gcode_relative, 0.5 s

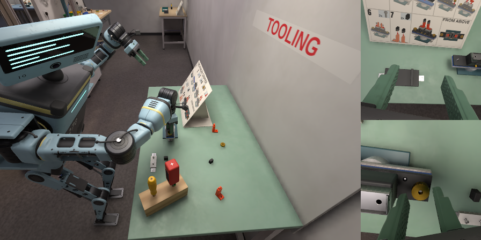R 564 -6 956, 1 0 -100, 36 -93 1, 33. L 427 350 1186, 64 -10 -76, -15 -99 0, 58. Base. Camera 569 -654 1590, 6 75 -66, 100 -7 1

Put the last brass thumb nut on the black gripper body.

T1 G91 G1 X0.4 Y-0.3 Z64.5 A0.0 B0.0 C0.2 S45.6
